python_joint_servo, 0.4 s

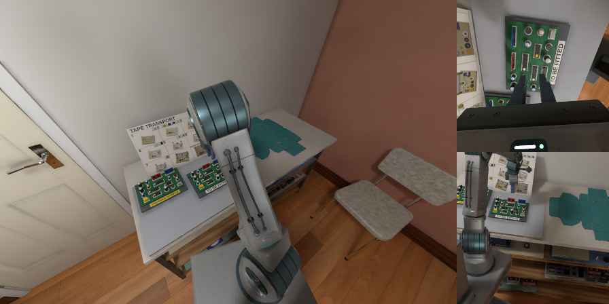R joints -27 27 -25 103 14 53 56, 551 63 182, 0 0 -100, -87 -49 -1, 21. Torso joints 511. Base. Camera 2 128 727, 70 -20 -69, -27 -96 0
arm.servo_j([-0.469, 0.471, -0.443, 1.795, 0.249, 0.927, 0.981])
arm.gripper.move(0.021)
torso.move(0.511)
base.move(0.000, 0.000, 0.000)

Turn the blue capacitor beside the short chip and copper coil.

arm.servo_j([-0.341, 0.669, -0.382, 1.768, 0.343, 0.771, 0.867])
